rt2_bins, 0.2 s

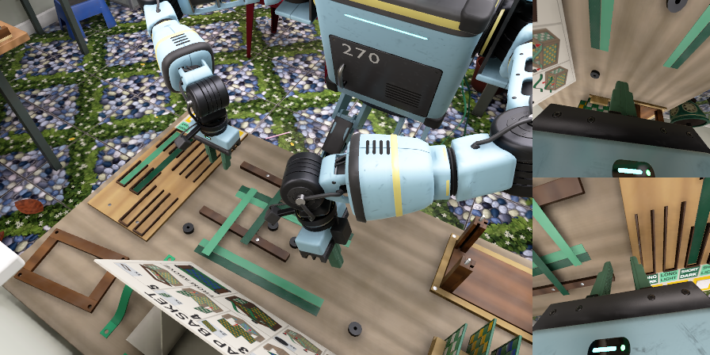R 416 -255 53, -4 0 -100, 1 -100 0, 32. L 532 115 103, -3 40 -92, -100 -8 0, 0. Base. Camera 881 183 758, -53 -34 -78, -54 84 0

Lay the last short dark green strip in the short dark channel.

0 135 168 127 128 126 128 181 128 128 128 128 128 128 254 128 128 128
